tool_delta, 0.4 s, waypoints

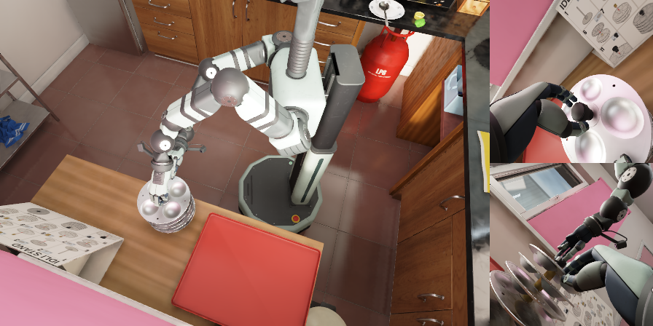R -256 908 462, -16 41 -90, -8 -91 -40, 0, tips 10 33 104, 17 45 105, 4 46 105, -8 36 47. L -270 871 376, 0 100 0, 20 0 98, 39, tips 12 -13 104, 20 -65 105, 6 -65 105, -9 -34 56. Base. Camera 1049, 0 87 49, 100 0 0

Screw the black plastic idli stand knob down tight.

R500499501501500500500t503525487i500487494m501487492r500500500 L501500501500500398501t500500500m500500500r500500499 B500500500
